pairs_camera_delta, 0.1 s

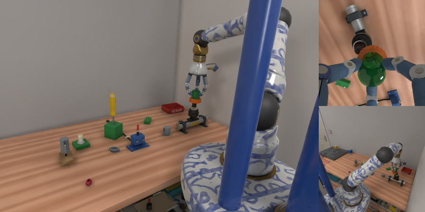R 177 -67 1100, -5 94 35, -26 33 -91, 35, tips 0 -25 146, 22 13 146, -22 13 146. Base. Camera 506, 4 -94 -34

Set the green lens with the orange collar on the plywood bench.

position x=-5 y=+30 z=-33 rotation rx=-0.8 ry=+7.5 rz=+2.7 grip=-15 thumb thumb_x=+0 thumb_y=+19 thumb_z=-9 index index_x=-25 index_y=-14 index_z=-14 middle middle_x=+26 middle_y=-15 middle_z=-15 | base forward=+0 left=+0 turn_left=+0.0
